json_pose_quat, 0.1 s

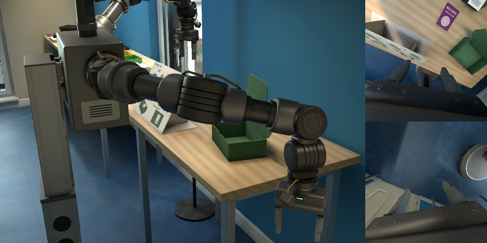R 425 -695 125, -1 1 -100, -73 68 1, 81. L 538 394 359, 0 0 -100, 34 -94 0, 77. Base. Camera -111 -1436 739, 30 89 -34, 94 -33 -3
{"right": {"position": [0.425, -0.695, 0.125], "rotation": [0.000, 0.397, -0.918, -0.007], "gripper": 0.081}, "left": {"position": [0.538, 0.394, 0.359], "rotation": [0.001, -0.985, -0.172, 0.001], "gripper": 0.077}, "base": [0.000, 0.000, 0.000]}

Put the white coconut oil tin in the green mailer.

{"right": {"position": [0.426, -0.693, 0.126], "rotation": [0.001, 0.398, -0.917, -0.006]}, "left": {"position": [0.538, 0.396, 0.359], "rotation": [0.000, -0.985, -0.172, 0.001]}, "base": [0.000, 0.000, 0.048]}
